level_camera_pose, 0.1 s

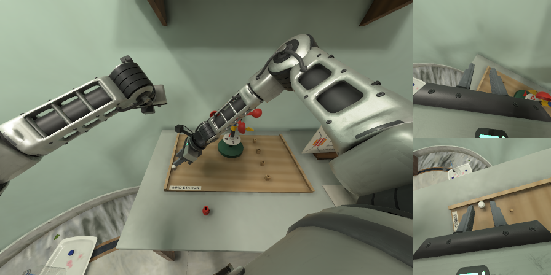R -123 470 369, -64 77 4, 7 0 100, 36. L -193 245 434, -20 65 73, 96 0 27, 35. Base. Head -26 43. Camera 545, 0 68 73, 100 0 0
R469617342436577504507500600036 L452561359480565573596500527035 B500500500 E500500

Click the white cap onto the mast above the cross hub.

R468619342436577502504500600036
